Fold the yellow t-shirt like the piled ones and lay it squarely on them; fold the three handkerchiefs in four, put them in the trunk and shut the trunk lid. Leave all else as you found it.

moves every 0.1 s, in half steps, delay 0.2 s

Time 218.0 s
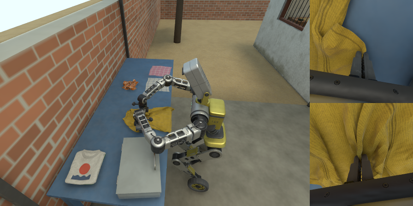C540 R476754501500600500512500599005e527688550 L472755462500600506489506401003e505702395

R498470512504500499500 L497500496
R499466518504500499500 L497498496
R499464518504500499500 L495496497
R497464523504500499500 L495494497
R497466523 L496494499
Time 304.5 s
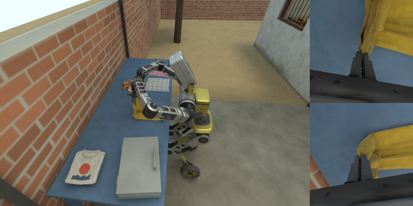C540 R462713539476597502596525490004e512677598 L458711503476597503596524489004e495670436

B464500505
B480500502
L496502500
hold
hold
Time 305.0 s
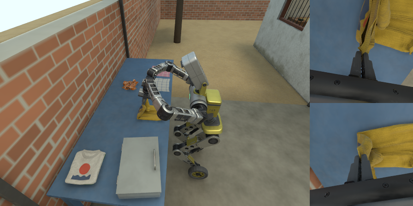C540 R481713535475597502596525491004e531677594 L477711499475597503596526491004e517670431

hold
hold
hold
hold
hold
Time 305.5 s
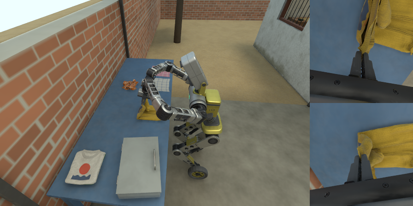C540 R480713535475597502596525491004e530677594 L476711499475597503596525491004e516670431

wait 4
R502500502 L502500500
R510502504500500502500 L510504504500500502500
R520506507500502504500 L520508507500500504500
R532510511500502508500 L534512509500502508500
R542514508502502508500 L544516508500502508500
R548518504502502508500 L550520504500502508500
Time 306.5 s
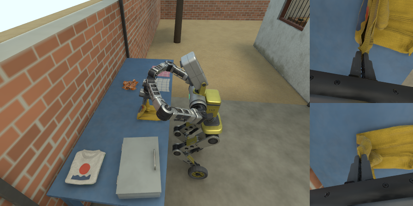C540 R483714536473596502596527490004e531677596 L479712500473596503596527490004e516670431

R548520500500502506500 L550522500500502506500
R538518498500502504500 L538518498500500504500
R522512499 L524512499
R514510499 L516508497500500500500
R514508497 L514508497
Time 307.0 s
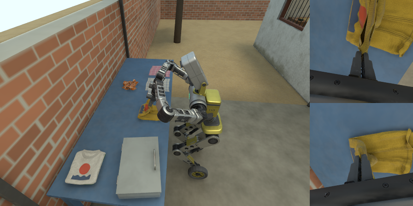C540 R494718537467594504594533489004e534678602 L491717500467594503594533489004e518670427

R516508491502496502500e512472497 L514508497e504496494
R517510487502494502500e540408488 L514508497500500502500e506494494
R518508497500500500500e571366477 L518510497
R524514503498504502500e579374467 L528520497500500502500
R534526501e582386446 L538530496500500502500
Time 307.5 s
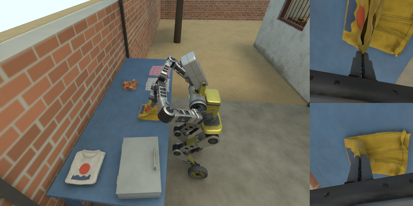C540 R498721535466594504594534492004e538670601 L495719500466594504594534489004e518669426

R540534498500500502500e577398427 L542536494
R538536498500500502500e570416417 L542538494502500502500
R534540497500500502500e560436413 L536542496
R530540497500500502500e550454410 L532544497500500502500
R528542497500500502500e540468408 L530544497
